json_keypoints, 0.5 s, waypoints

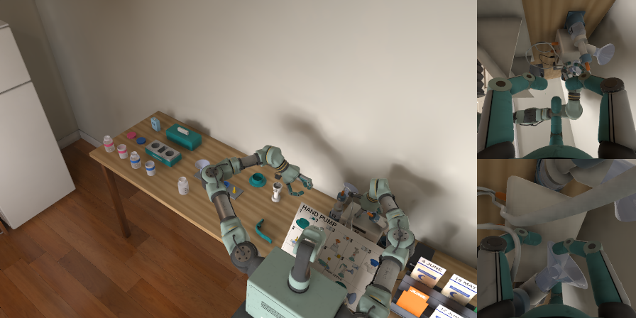R 690 1 141, 23 15 -96, 95 -24 20, 35, tips 0 -34 135, 2 1 133, -36 21 143. L 531 237 265, 24 -72 -66, 87 46 -19, 31, tips 0 24 133, 20 -12 133, -20 -12 133. Base. Camera -574 -204 1468, 60 45 -67, 61 -79 1
{"right": {"points": [661.4, -17.2, 256.3, 663.2, 7.7, 135.7, 715.9, -5.3, 146.5], "thumb": [0.0, -33.8, 134.9], "index": [1.8, 0.8, 132.7], "middle": [-35.6, 20.9, 143.1]}, "left": {"points": [502.7, 323.1, 343.5, 553.5, 248.9, 260.1, 509.2, 225.5, 269.6], "thumb": [0.0, 23.6, 132.5], "index": [20.4, -12.0, 132.8], "middle": [-20.0, -11.9, 132.8]}, "base": [0.0, 0.0, 0.000]}

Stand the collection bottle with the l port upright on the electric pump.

{"right": {"points": [661.7, -18.1, 255.2, 674.4, 4.4, 136.9, 705.3, -3.3, 143.2], "thumb": [0.0, -24.9, 131.3], "index": [-4.1, -2.8, 128.3], "middle": [-24.7, 13.8, 136.9]}, "left": {"points": [502.6, 323.1, 343.6, 553.7, 249.0, 260.1, 508.9, 225.3, 269.7], "thumb": [0.0, 23.7, 132.5], "index": [21.0, -11.4, 132.5], "middle": [-20.8, -12.2, 133.1]}, "base": [-0.1, 0.2, 0.000]}
